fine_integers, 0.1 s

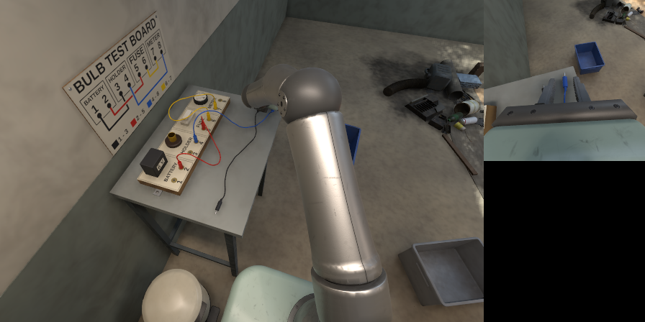R 734 283 888, 75 -16 -65, -20 -98 0, 35. Camera 1 172 1504, 55 18 -81, 31 -95 0
73412,28267,88838,27591,-2816,12775,3518

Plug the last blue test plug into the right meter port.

73689,28192,88372,27598,-2824,12761,3518
